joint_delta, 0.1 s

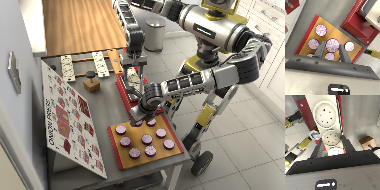R joints 113 36 -115 111 -76 74 2, 405 -134 128, 0 0 -100, 92 -40 0, 57. L joints 104 17 -126 69 -45 56 -60, 541 54 86, -2 -34 -94, -100 6 0, 43. Torso joints 372. Base. Camera 990 495 801, -54 -51 -67, -73 68 6

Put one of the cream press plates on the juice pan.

R479493476501472466508495 L500500500500500500500498 B500500500
